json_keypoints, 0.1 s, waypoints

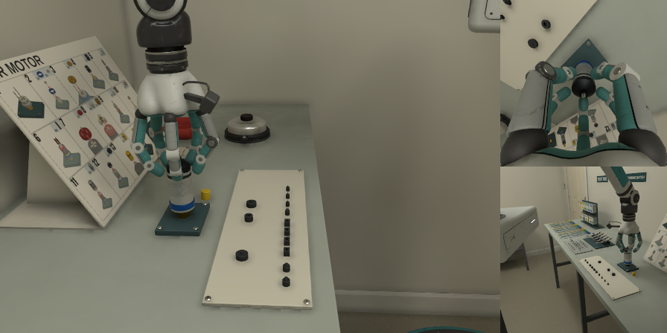R 548 379 954, 0 0 -100, 97 24 0, 45, tips 0 -31 147, 29 -9 146, 17 25 146, -18 25 147, -29 -10 146. Camera 161 889 1212, 42 -82 -39, -90 -44 -3
{"arm": {"points": [547.7, 379.8, 1073.7, 516.2, 371.5, 953.7, 579.3, 387.2, 953.7], "thumb": [0.0, -30.7, 146.9], "index": [28.9, -9.1, 146.4], "middle": [17.3, 24.6, 146.3], "ring": [-18.3, 24.8, 146.7], "little": [-29.1, -9.6, 146.1]}}

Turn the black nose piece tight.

{"arm": {"points": [547.4, 379.9, 1073.6, 524.5, 363.6, 953.6, 570.3, 395.1, 953.5], "thumb": [0.0, -24.6, 146.9], "index": [24.9, -8.1, 146.4], "middle": [15.3, 20.5, 146.3], "ring": [-15.3, 20.8, 146.7], "little": [-25.1, -8.6, 146.1]}}
